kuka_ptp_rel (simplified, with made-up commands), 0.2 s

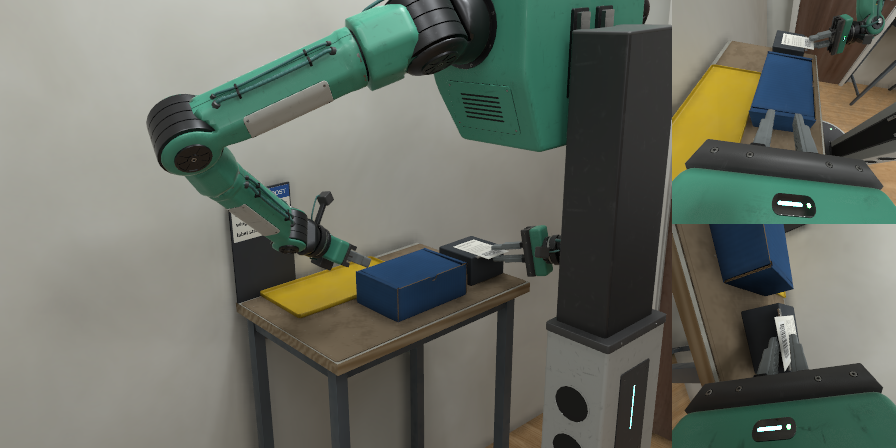R joints 26 48 -120 103 -78 -81 43, 299 -212 79, 92 31 -22, 23 0 97, 16. L joints 54 59 -111 108 -23 18 57, 372 156 142, 3 -85 -53, -100 -1 -4, 28. Torso joints 922. Base. Camera -746 1044 699, 76 -57 -32, -61 -79 -4

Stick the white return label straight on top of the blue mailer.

R: PTP_REL {A1 -0.01, A2 -0.03, A3 0.01, A4 -0.09, A5 0.03, A6 0.04, A7 0.07}
R: GRIP(11.2)
